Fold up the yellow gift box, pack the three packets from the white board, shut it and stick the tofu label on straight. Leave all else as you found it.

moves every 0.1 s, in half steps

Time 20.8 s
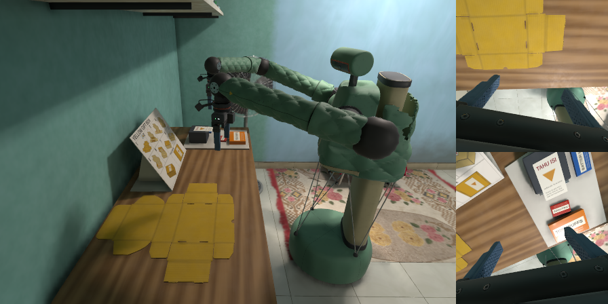C526 R479606609500600500526500596110e558567713 L495605479500600500526500597110e604568419

R504500500 L504500500
R503496501 L503492503
R501482504e479488459 L501480504e492502497
R501466504e479470459 L501464504e491484495
R503454503e480458456 L503452503e492474497
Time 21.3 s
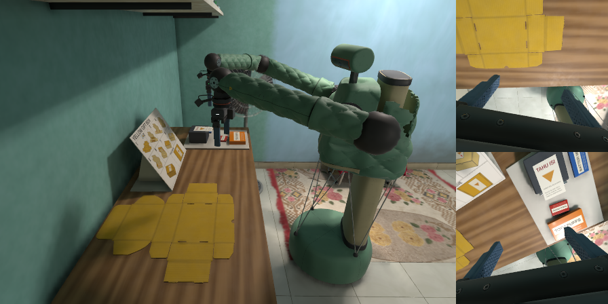C526 R479601609500600500526500596110e558563713 L495599479500600500526500597110e604564419

R505452502e480460454 L505450502e493474499
R503454503e480466454 L503454501e492478497
R501460502e478466455 L501460502e490480497
R501464502e478466455 L501462504e490482496
R503464501e478464457 L501462504e491482495
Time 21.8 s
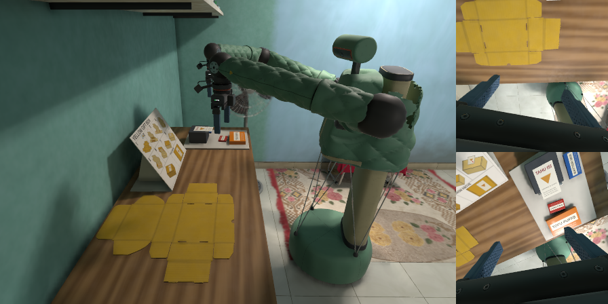C526 R479589609500600500526500596110e558552712 L495587479500600500526500597110e604552419

R505474502e478470457 L503472503e491490493
R503490503 L503488503
hold
hold
hold
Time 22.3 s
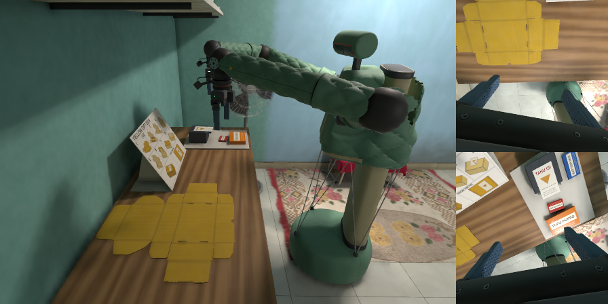C526 R479586609500600500526500596110e558548713 L495585479500600500526500597110e604548419

hold
hold
B500503503
B501508508
B502513512
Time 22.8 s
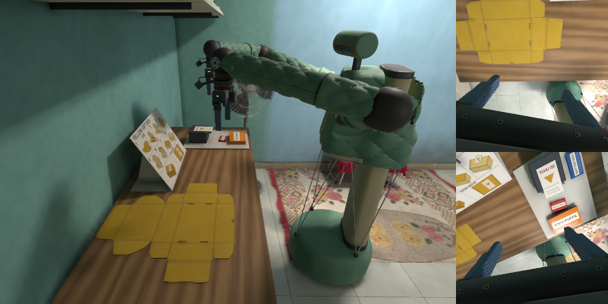C526 R478586604500600500525500597110e556547710 L496584474500600499524501597110e606548417

B503518517
B503523522
B503527527
B504531531
B504534534
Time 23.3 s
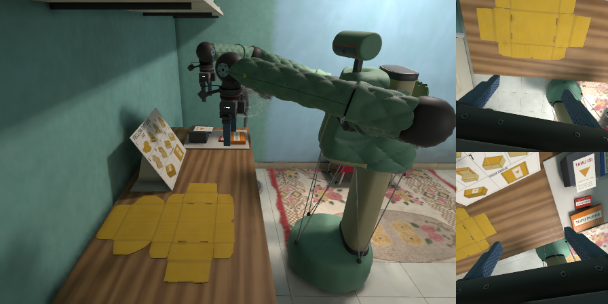C526 R473586570500600500515500599110e541547686 L504585443500600500515500599110e617549399

B504538537
B505541539
B505543542
B505544543
B505545544
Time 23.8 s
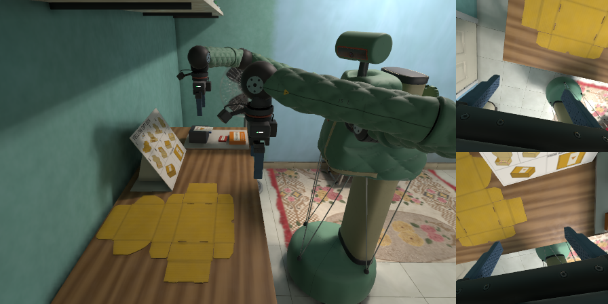C526 R471586517500600500499500600110e522547643 L522585396500600500499500600110e640549371

B505546545
B505544543
B505543543
B505540540
B505538537
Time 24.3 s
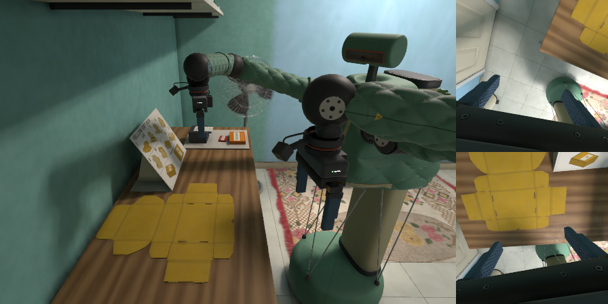C526 R476588465501600500484500599110e508548595 L546585353501600499483501599110e670547345

B504536535
B503534533
B502529529
B502525524
B503520519
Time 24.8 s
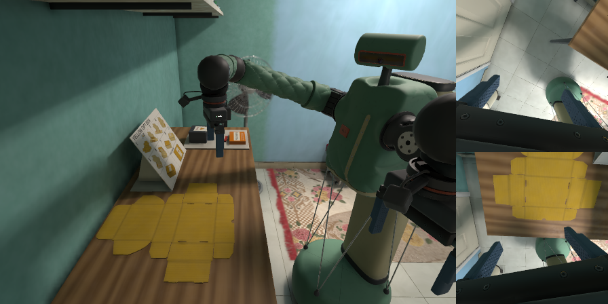C526 R491586426499600501472499596110e504547554 L572585323499600500472500596110e695552329

L488502503 B503515514
B502510509
R509492505 B501504505
hold
hold
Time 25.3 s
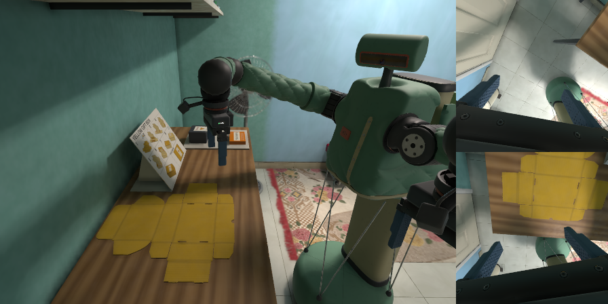C526 R493586418500600500470500595110e503547545 L577585318500600500470500595110e701552325

hold
hold
hold
hold
hold
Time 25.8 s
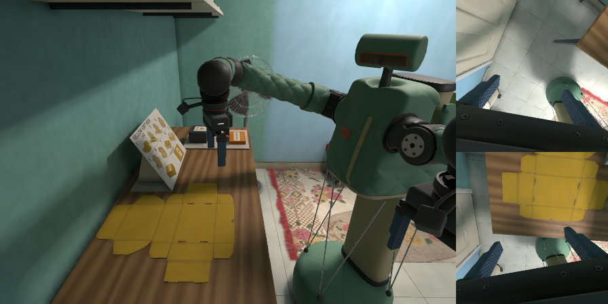C526 R492587418500600500470500595110e503547544 L576585317500600500470500595110e701552325

hold
hold
hold
L503498501
L504500500
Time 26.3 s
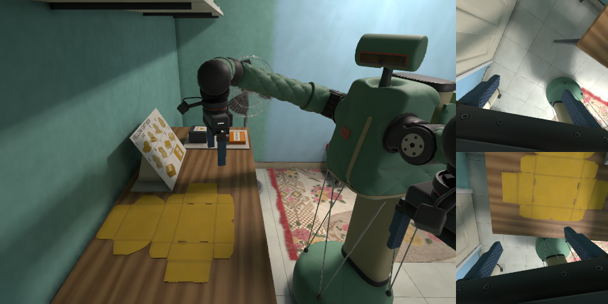C526 R492587418500600500470500595110e503547544 L576585317500600500470500595110e701552325

L504502499501498502500
L504504494501498504500
L505506491501498504500
L504510490503496503500
L505514485504496505500e499512496
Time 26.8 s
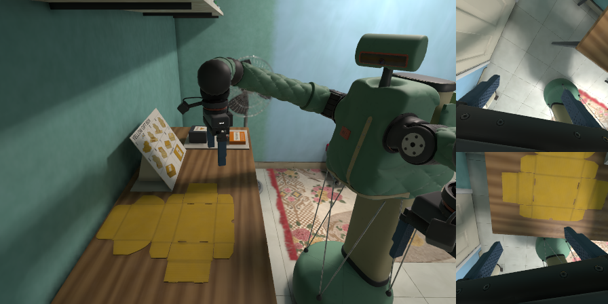C526 R492587418500600500470500595110e503547544 L576588314497600502467497594110e702557324

L504518483504496505500e498520494
L503520481505496507500e497528493
L503526480505496507500e496538491
L503528480505494507500e494538491
L501536480507494506500e494540491
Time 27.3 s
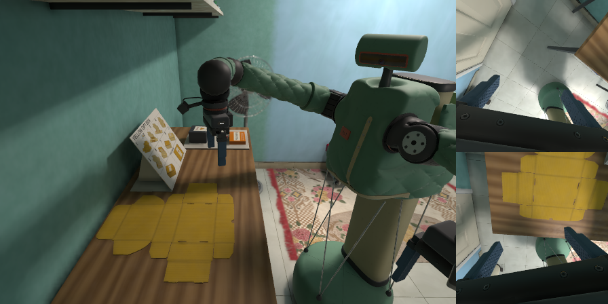C526 R492587418500600500470500595110e503547544 L576596308491599507464490593110e703569322

L497538482507494508500e495534493
L493542483507496508500
L490544485507496508500e486550491
L482548488507496508500e478572487
L475552491508496510500e467588483
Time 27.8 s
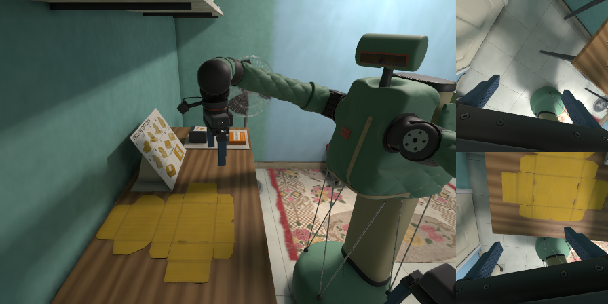C526 R492587418500600500470500595110e503547544 L570609303483597515461480590110e702578320

L467554494508496510500e457616483
L460554501508498510500e443636486
L447556508508500510500e434636490
L441554513508500510500e429614494
L433548520508500510500e426596497
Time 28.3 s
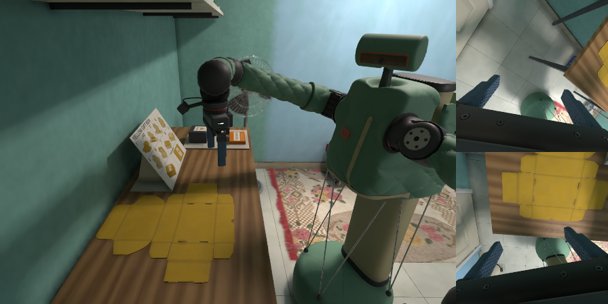C526 R492587418500600500470500595110e503547544 L556625303475594523462469587110e691603318

L427544527507502508500e418588500
L417542535507504508500e411582503
L411540542506504509500e408574507
L405534549506506509500e403568511
L401528555503506507500e396560514
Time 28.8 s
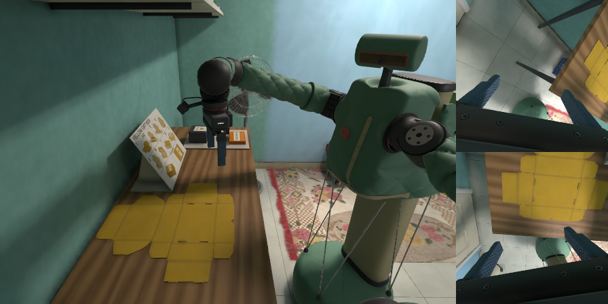C526 R492587418500600500470500595110e503547544 L531637314469590530468460586110e670621318

L397524565502508506500e390550516
L397520571502508506500e387542519
L399516575501508504500e387534524
L401512581501510502500e386524526
L403510586500512500500e383518530
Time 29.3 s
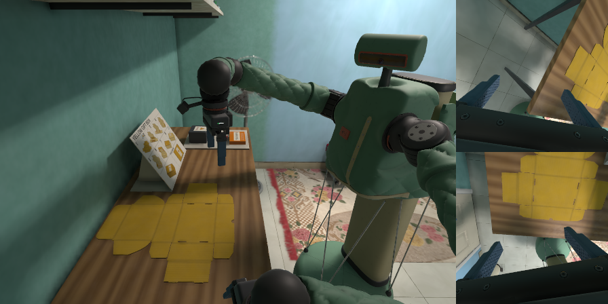C526 R492587418500600500470500595110e504547544 L502643334470589535477458588110e642630323

L406510589497512497500e384512533
L412508591496510495500e384506538
L420506590495510493500e391498539
L427504592493512492500e392494543
L432500588493512492500e395486544
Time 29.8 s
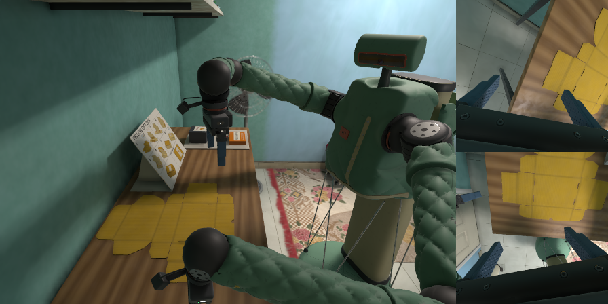C526 R492587418500600500470500595110e504547544 L479646358480592533485464592110e614630332

L436498588493512492500e399478544
L442494586490510491500e403476547
L448490579488510492500e410476549
L451488578487510494500e414474549
L456486574487508494500e420472549
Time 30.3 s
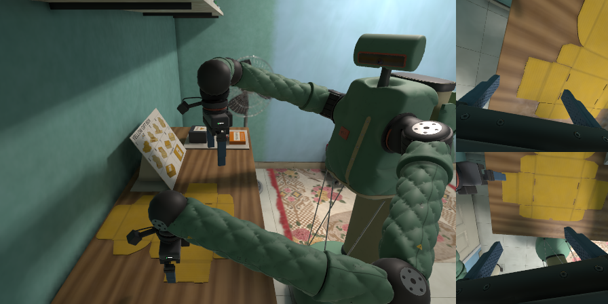C526 R492587418500600500470500595110e504547544 L463645380491596525492474596110e591622343

L460484568487508494500e425470549
L464482562487508494500e431470549
L469482558487506494500e438474549
L474484549488506496500e443478546
L476482548488506498500e448472542
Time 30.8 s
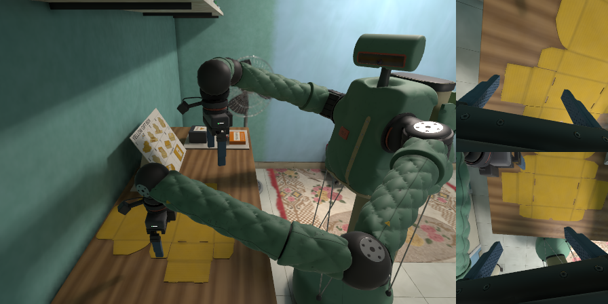C526 R492587418500600500470500595110e504546544 L453641395497599514497486599110e575613353

L480482542490504497500e454474540
L484482535490502497500e461480537
L487484531493502499500e461486537
L489486526493502499500e470486532
L493490520493502499500
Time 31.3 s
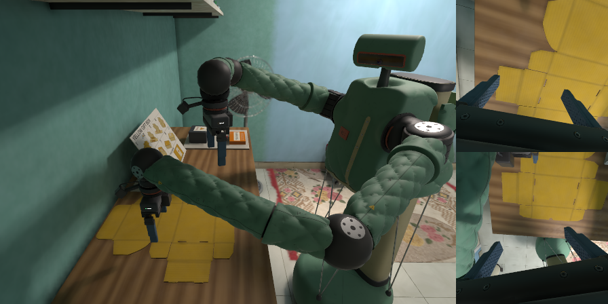C526 R492587418500600500470500595110e504547544 L449638404500600506499494600110e567606359

L495490515496502500500
L497494510
L500494504
hold
L501496504
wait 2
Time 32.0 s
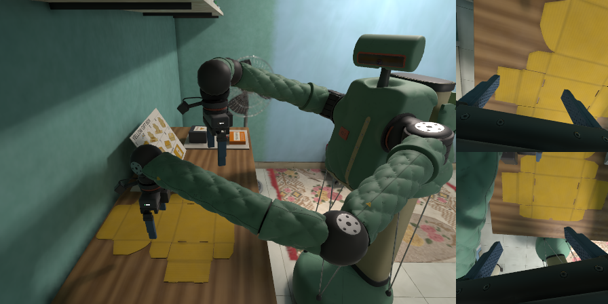C526 R492587418500600500470500595110e504547544 L448637405500600505500495600110e566605361

hold
hold
L504494505
hold
L503494503
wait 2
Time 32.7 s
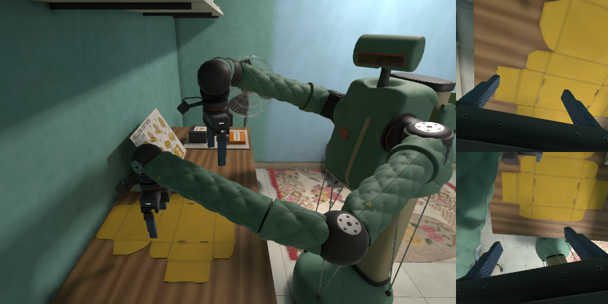C526 R492587418500600500470500595110e504547544 L448637405500600505500495600110e566605361

R482524531500504500500 L498506505
R463550558498506501500 L496518510
R453560571497508499500e478544554 L494524513
R455558570497508499500 L494522513
R458556566498508501500 L497520508
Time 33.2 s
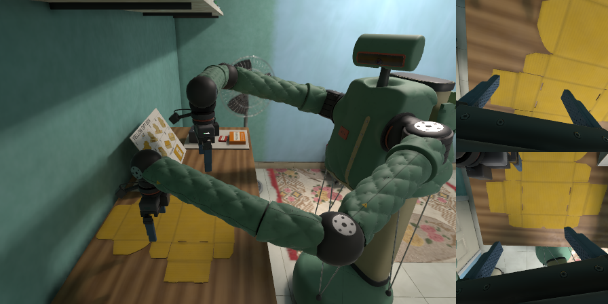C526 R481601433500600499476501597110e500554557 L447643407500600505500495600110e565607362

R459560564500508500500 L499520507
R457558565500508500500e489544548 L499520507
R455558565498506501500e491542549 L499522507
R455558570498508501500e492546551 L499524507
R458556566500508500500e494546543 L499522509
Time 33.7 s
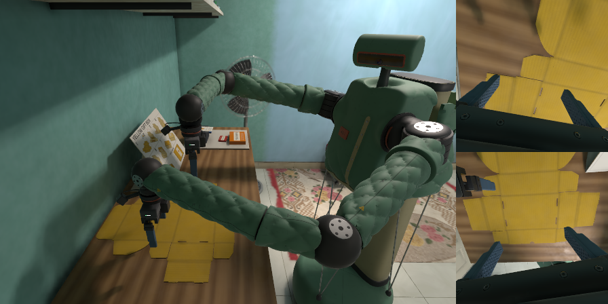C526 R469618451500600498483502599110e498563574 L446649409500600505500495600110e565611363

R456560567499508498500e495546541 L499522507
R455560565498508501500e497544542 L500522506
R455558565498508501500e498544539 L500522506
R457558565500508500500e500546537 L500522506
R458558562500508500500e500546532 L500522506
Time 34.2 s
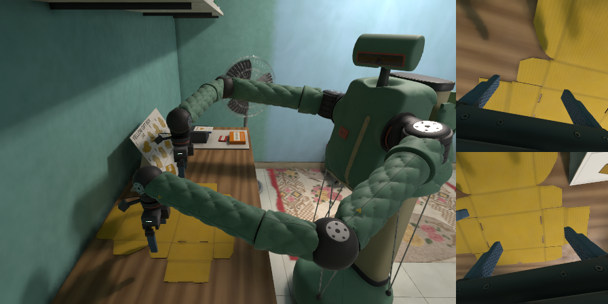C526 R456635469500600497491503600110e498573589 L445657410500600505500495600110e564614365

R457564560498508501500e500544528 L502524506
R461570554498508501500e501546523 L501524504
R468576545500506500500e500552515 L501522504
R475584534500506500500e498550501 L501520504498502501500
R480590521498508501500e497552493 L501524504e490514517
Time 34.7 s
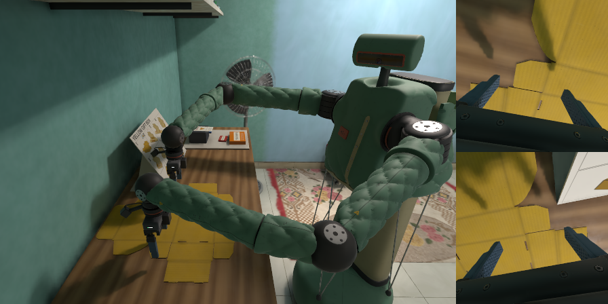C526 R446657481500600496497504600110e498583598 L445664411500600504501496600110e564617365

R490578508498506501500e494550485 L503526503500500500500e487518520
R497556499500504500500 L501516504e488512520
R503544497 L504526505
R502528495 L503522501
R502516495 L503518503
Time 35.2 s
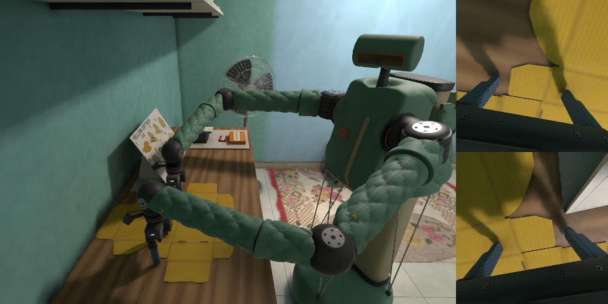C526 R445671481500600496500504600110e498591597 L445671412500600504501496600110e565620366

R503514497 L503514503
L501508502
hold
R502506499498500501500
hold
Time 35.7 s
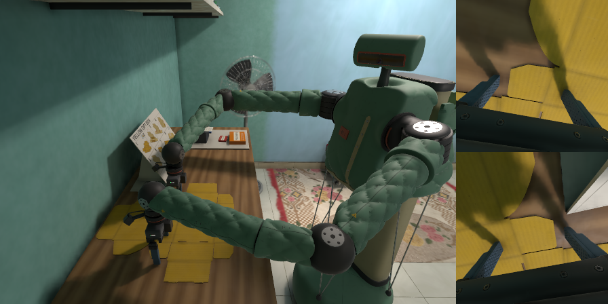C526 R445672481499600497500503600110e498592596 L445672412500600502501498600110e564621367

hold
R501504487 L501504514
R500502478 L499504524
R500502472 L500504526
R501500476 L502504516
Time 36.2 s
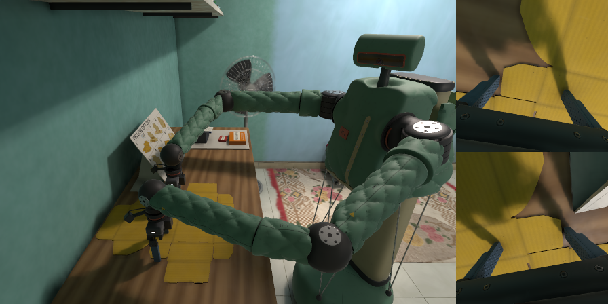C526 R445672477500600497500503600110e497592592 L444672415500600502500498600110e563621368

R504492483 L503506512502502499500
R504482490 L503508507498502501500
R503472490e497494486
R502466488 Le488506518
R503462481 L504508505499500498500
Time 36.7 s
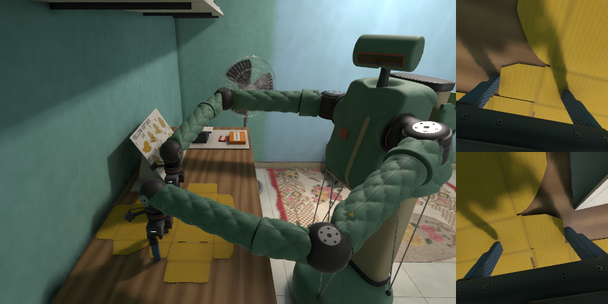C526 R445667476500600497501503600110e497589592 L444672416500600502500498600110e563621368

R503460475
R503466469
R503468460496500500485
R503476454489500500500
R503486454481500501460
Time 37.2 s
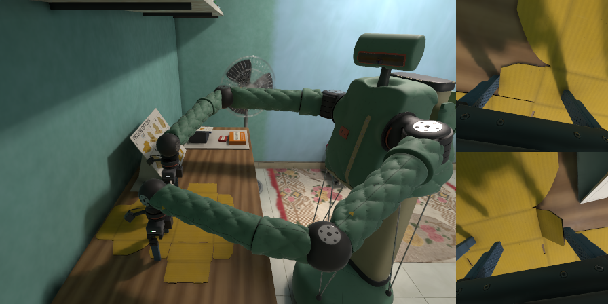C526 R445657469500600496501504600097e496585586 L444672416500600502500498600110e563621369

R503498460470500501500 L503508507
R504518466459498499464
R499516477455500501500
R501512482457500500495
R503520481460500501500e512566536
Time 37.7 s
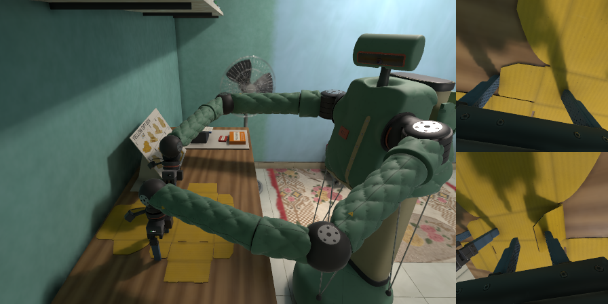C526 R445661461500593463500537593045e498596595 L445672416500600502500498600110e563621369

R503526481461500500500e511564528
R502532484477500501500
R500532489
R503520490 L502506506502502499500
L502502510504502500500
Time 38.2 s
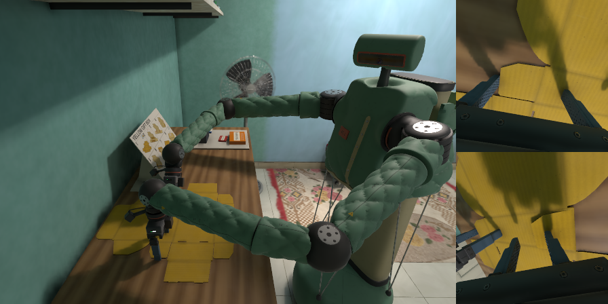C526 R445667458499587451500549587045e499605599 L445672416500600503500497600110e563621369

L503494512
R504508499497500499500 L501486514
L501474514
L502466516
L504462520
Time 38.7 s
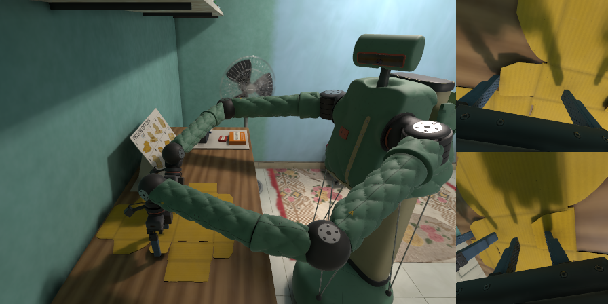C526 R445667458499587451500550587045e499605599 L445667417500600503501497600110e562620369

L501464525
L503466533
L502468542504500500485
L501476547511500500500e482500524
L501488547519502499460
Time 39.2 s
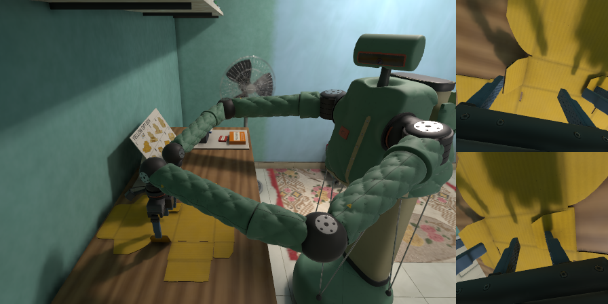C526 R445667458499587451500549587045e499605599 L445656425499600504500496600086e560615370

L503506544530502499500
L503524535540502499475
L503536523547500499500
L503520518545500499495
L504518520541500501500
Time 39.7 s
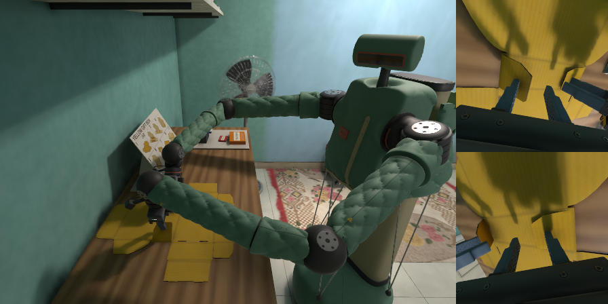C526 R445667458500587450500550587045e499605599 L444661433501593537501463593045e562626371

L503524518537500500500
L503532514524500501500
R504504499 L504528509
R505480507 L503492497e491496510
R505452517 L503456481e489474500
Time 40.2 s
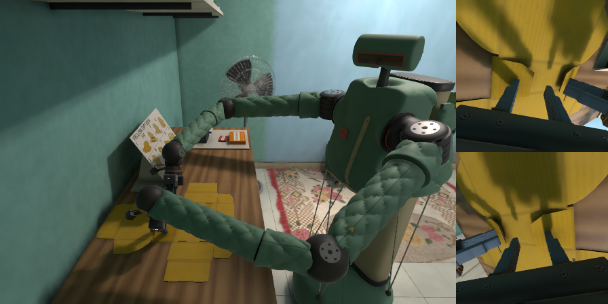C526 R445664459500587450500550587045e500605600 L444664434500587550501450587045e565634371

R503436535 L503438464
R507440551500500500505 L507440452498500501505
R519452564509500501500 L519452439491500499500
R537468567515500500518e509470533 L537468431485500500517
R564482558519500499500e511472532 L563482436483500500500e537486453
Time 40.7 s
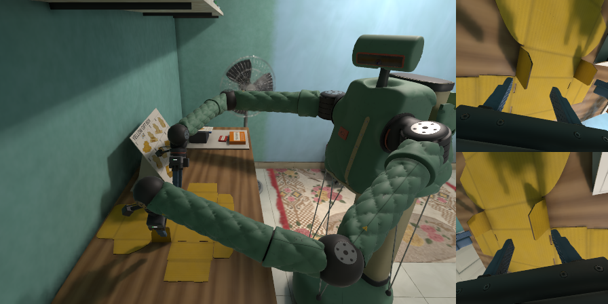C526 R450652475499590456501544590066e503596613 L450652419500590543501457590067e569626363

R590494548521500498517e510478526 L586494446480500499516e553492444
R599506532522500500500e504484511 L597506463478500500500e558500447
R603522521523498499516e499492498 L603522476478500500517e560510450
R601530511523498499500e493496483 L600530486480500499500e553512460
R601538505523500497510e489500472 L600538492480502497510e554512463
